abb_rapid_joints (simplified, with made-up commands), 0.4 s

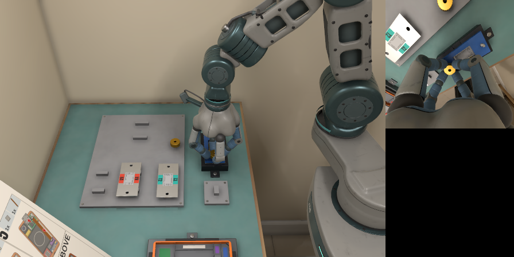R joints 77 -70 9 134 0 38 166, 375 -193 53, 0 0 -100, -99 -13 0, 21, tips 0 -20 156, 20 0 156, 0 20 156, -20 0 156. Torso joints 534. Base. Camera 429 483 761, 0 -74 -68, -100 0 -1
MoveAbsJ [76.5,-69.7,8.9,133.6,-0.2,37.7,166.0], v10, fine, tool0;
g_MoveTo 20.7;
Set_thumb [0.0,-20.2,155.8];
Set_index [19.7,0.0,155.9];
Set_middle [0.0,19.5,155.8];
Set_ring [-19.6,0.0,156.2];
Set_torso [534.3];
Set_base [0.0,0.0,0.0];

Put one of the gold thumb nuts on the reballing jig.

MoveAbsJ [76.5,-69.6,9.2,133.4,-0.3,37.6,165.1], v10, fine, tool0;
g_MoveTo 23.5;
Set_thumb [0.0,-22.3,156.0];
Set_index [21.9,0.0,155.9];
Set_middle [0.0,21.7,155.9];
Set_ring [-21.7,0.0,156.3];
Set_base [0.3,0.0,0.0];
